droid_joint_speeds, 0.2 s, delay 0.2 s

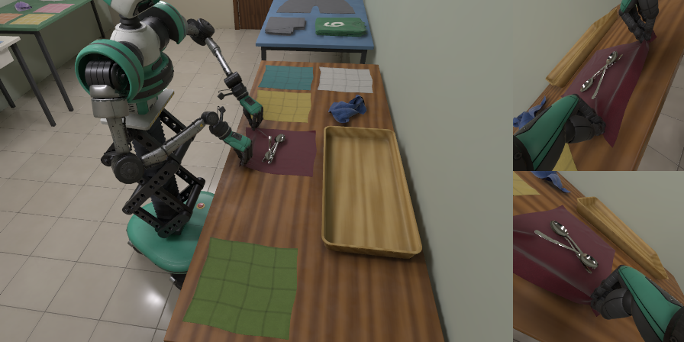R joints 7 25 -39 121 -6 -78 45, 406 -76 815, 4 1 -100, 100 2 4, 0, tips 15 40 125, 21 50 126, 4 48 126, -13 47 122, -28 49 109. L joints 31 68 -65 122 26 -38 42, 393 177 795, 5 -2 -100, -87 49 -5, 0, tips 14 -47 124, 20 -53 126, 5 -46 125, -12 -47 122, -27 -49 109. Torso joints 293. Base. Camera 669 -1104 1680, -15 73 -66, 98 18 -3

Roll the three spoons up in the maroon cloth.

[0.00, 0.00, 0.00, 0.00, 0.00, 0.00, 0.00, 1.00, 0.000, 0.000, 0.000, 0.000, 0.000, 0.000, 0.000, 0.000, 0.000, 0.000, 0.000, 0.000, 0.000, 0.000, 0.000, 0.01, 0.02, 0.06, 0.08, -0.01, -0.14, 0.12, 1.00, 0.000, 0.000, 0.000, 0.000, 0.000, 0.000, 0.000, 0.000, 0.000, 0.000, 0.000, 0.000, 0.000, 0.000, 0.000, 0.000, 0.000, 0.000, 0.00]
